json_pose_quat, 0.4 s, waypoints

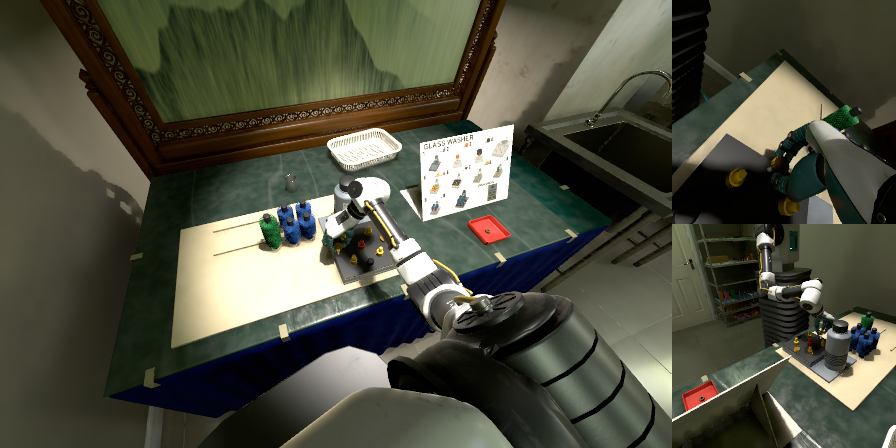R 454 -298 91, 1 0 -100, 24 97 0, 19, tips 15 29 124, 24 63 125, 6 63 125, -10 43 56, -22 42 51. Base. Head -32 49. Camera 64 -46 745, 55 -34 -76, -52 -85 0
{"arm": {"position": [0.454, -0.298, 0.091], "rotation": [0.004, 0.119, 0.993, 0.001], "gripper": 0.019, "thumb": [0.015, 0.029, 0.124], "index": [0.024, 0.063, 0.125], "middle": [0.006, 0.063, 0.125], "ring": [-0.010, 0.043, 0.056], "little": [-0.022, 0.042, 0.051]}, "base": [0.000, 0.000, 0.000], "head": [-0.550, 0.851]}

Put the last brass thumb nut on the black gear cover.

{"arm": {"position": [0.454, -0.297, 0.088], "rotation": [0.008, 0.111, 0.994, 0.000], "gripper": 0.005, "thumb": [0.016, 0.045, 0.119], "index": [0.023, 0.055, 0.123], "middle": [0.006, 0.054, 0.122]}, "head": [-0.548, 0.850]}
